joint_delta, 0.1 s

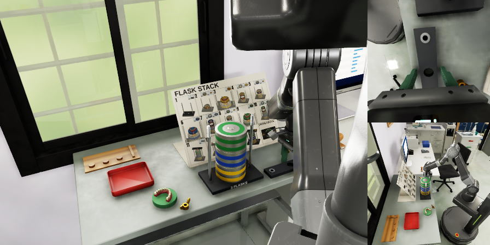R joints -25 47 80 0 53 -118, 576 165 16, 0 0 -100, 61 79 0, 62. Torso joints 366. Camera -347 26 684, 74 47 -48, 51 -86 -7

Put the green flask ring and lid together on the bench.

R494479499500522507500
